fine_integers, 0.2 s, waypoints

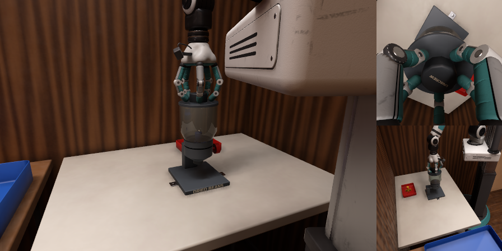R 407 256 274, 0 0 -100, 100 6 0, 61, tips 0 -38 147, 37 -12 147, 23 31 147, -23 31 147, -37 -12 147. Base. Camera -259 276 360, 97 2 -26, 1 -100 -1
40653,25644,27414,-21534,-22848,24,6051,0,-3825,14692,3663,-1198,14675,2259,3103,14701,-2272,3062,14687,-3668,-1166,14696,0,0,0

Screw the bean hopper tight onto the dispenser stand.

40606,25669,27410,-15607,-27248,47,6039,0,-3770,14679,3673,-1211,14683,2265,3097,14707,-2298,3079,14695,-3657,-1153,14703,-16,-10,0
